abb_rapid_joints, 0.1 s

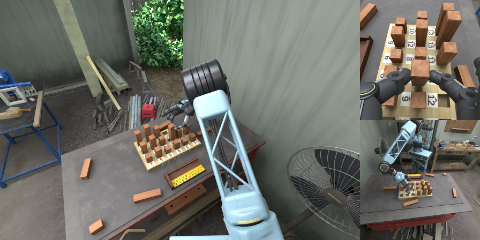R joints -21 50 -27 81 56 89 -54, 742 226 166, -36 61 -71, 86 51 0, 25, tips 0 -25 175, 30 99 175, 0 23 177, -30 99 175. Torso joints 492. Base. Camera 25 202 822, 76 -1 -65, -2 -100 0
MoveAbsJ [-20.5,49.7,-26.6,81.2,55.9,89.2,-53.5], vmax, fine, tool0;
g_MoveTo 24.9;
Set_thumb [0.0,-25.4,174.7];
Set_index [30.3,99.3,175.0];
Set_middle [0.0,22.8,177.0];
Set_ring [-30.3,99.4,174.8];
Set_torso [492.4];
Set_base [0.0,0.0,0.0];

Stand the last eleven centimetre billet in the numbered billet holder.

MoveAbsJ [-20.9,49.3,-26.3,82.2,56.3,88.2,-53.7], vmax, fine, tool0;
g_MoveTo 9.9;
Set_thumb [0.0,2.5,162.4];
Set_index [30.3,99.1,175.1];
Set_middle [0.0,-20.3,154.0];
Set_ring [-30.3,99.2,175.0];
